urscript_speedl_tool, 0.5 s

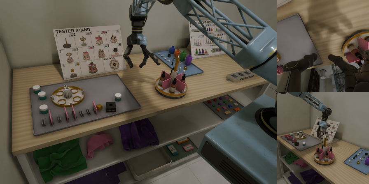R 43 536 985, 7 96 -28, 99 -4 13, 33, tips 0 -29 175, 30 124 157, 0 27 178, -30 125 157. Camera 684, 6 60 80, 99 -10 0

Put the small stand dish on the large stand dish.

speedl(in_tool([-0.083, -0.265, 0.036, -0.06, 0.21, -0.21]), a=5)
rq_move(199)
set_thumb([0.000, 0.000, 0.000])
set_index([0.000, 0.000, 0.000])
set_middle([0.000, 0.000, 0.000])
set_ring([0.000, 0.000, 0.000])
